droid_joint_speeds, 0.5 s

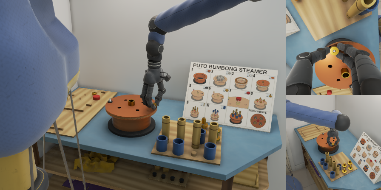R joints 83 61 -113 117 -66 -16 1, 567 -388 135, -1 -1 -100, -79 62 0, 18, tips 0 -21 176, 15 20 178, -15 19 178. Torso joints 902. Base. Camera -616 -450 696, 91 9 -40, 10 -100 0

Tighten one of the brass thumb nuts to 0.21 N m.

[-0.10, 0.03, 0.13, 0.00, -0.05, -0.02, 1.76, 0.98, 0.000, 0.000, 0.000, 0.000, 0.000, 0.000, 0.000, 0.000, 0.000, 0.000, 0.000, 0.000, 0.000]
